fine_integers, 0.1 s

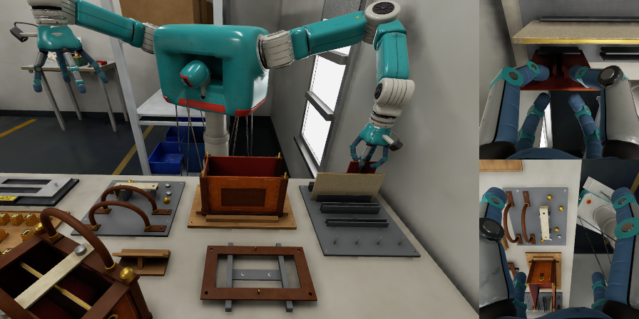R 492 -127 1161, 0 0 -100, -94 35 0, 126, tips 0 -73 123, 72 0 123, 0 72 123, -72 0 123. L 157 618 948, -3 -2 -100, 94 -34 -2, 35, tips 0 24 123, 24 0 123, 0 -24 123, -24 0 123. Base. Camera 851 498 1306, -78 -34 -53, -41 91 3
49218,-12720,116101,-17905,25746,22,12610,0,-7259,12320,7242,0,12326,0,7240,12327,-7240,0,12327,15722,61822,94824,-25684,-18016,527,3463,0,2392,12311,2355,0,12327,0,-2411,12324,-2412,0,12298,0,0,0

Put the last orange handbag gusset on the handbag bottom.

49216,-12716,116102,-17907,25746,26,12610,0,-7253,12323,7235,0,12329,0,7235,12329,-7235,0,12329,15778,61825,94566,-25777,-17915,476,3344,0,2189,12312,2149,0,12329,0,-2205,12326,-2207,0,12300,1,0,1
